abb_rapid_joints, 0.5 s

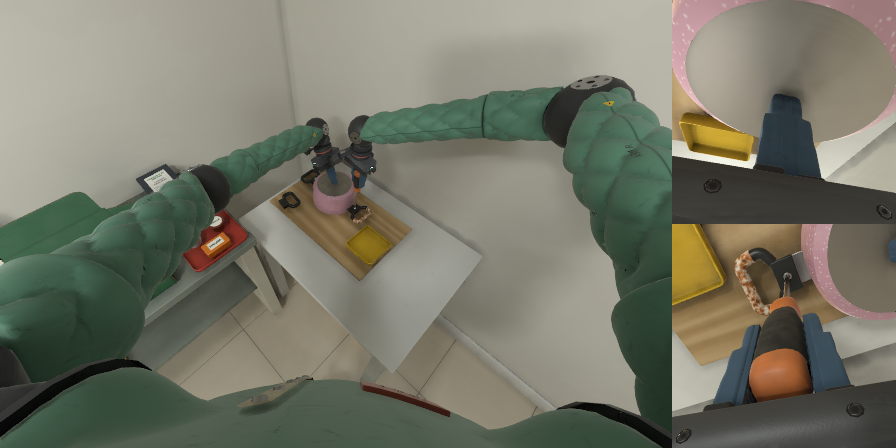R joints 84 19 -115 78 89 -63 110, 849 -15 949, 0 0 -100, 75 66 0, 29. L joints 59 14 -70 44 -94 83 73, 926 78 865, -28 -32 -90, 76 -65 -1, 0. Torso joints 912. Base. Head 5 53. Camera 140 6 1661, 59 5 -81, 8 -100 0
T_ROB_R: MoveAbsJ [84.1,18.8,-114.7,78.2,89.4,-62.8,109.9], vmax, fine, tool0;
T_ROB_R: g_MoveTo 29.1;
T_ROB_L: MoveAbsJ [59.2,14.2,-70.3,43.8,-94.3,82.6,72.8], vmax, fine, tool0;
T_ROB_L: g_MoveTo 0.0;
Set_torso [911.8];
Set_base [0.0,0.0,0.0];
Set_head [4.7,53.5];

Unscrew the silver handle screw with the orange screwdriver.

T_ROB_R: MoveAbsJ [83.9,18.6,-114.5,77.4,89.7,-62.7,67.1], vmax, fine, tool0;
T_ROB_R: g_MoveTo 0.0;
T_ROB_L: MoveAbsJ [59.0,13.9,-70.4,43.2,-94.5,81.9,72.5], vmax, fine, tool0;
Set_torso [910.5];
Set_base [0.0,0.1,0.0];
Set_head [4.6,53.4];
